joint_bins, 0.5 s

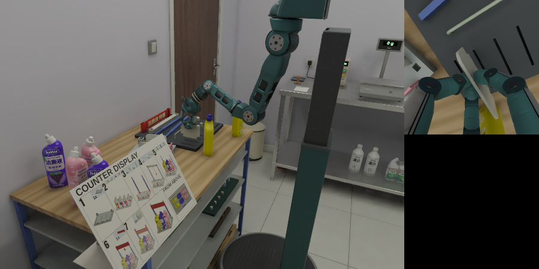R joints 14 10 104 29 -75 137, 519 -50 104, 18 -1 -98, -85 -50 -15, 0, tips 0 -7 151, 10 6 153, -6 3 152. Torso joints 788. Base. Camera -139 1268 718, 37 -84 -41, -91 -41 2

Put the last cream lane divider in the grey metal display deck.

77 159 124 94 111 165 34 128 128 128 128 128 128 128 128 128 128 128 128 128
